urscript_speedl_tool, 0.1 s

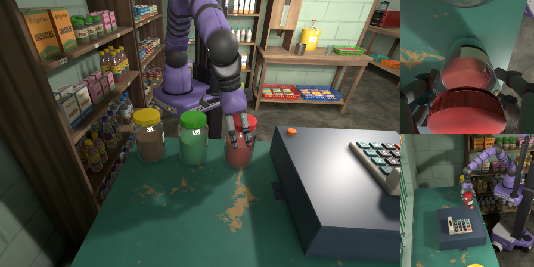R 123 352 516, 28 96 -2, 6 0 100, 76, tips 19 -47 146, 18 45 146, -18 46 146, -18 -48 146. Camera 453, 1 56 83, 100 -1 0

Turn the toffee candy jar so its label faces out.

speedl(in_tool([0.000, 0.000, 0.000, 0.00, 0.00, 0.00]), a=5)
rq_move(98)
set_thumb([0.000, -0.025, 0.000])
set_index([0.000, 0.019, 0.001])
set_middle([0.000, 0.020, 0.001])
set_ring([0.000, -0.015, 0.000])
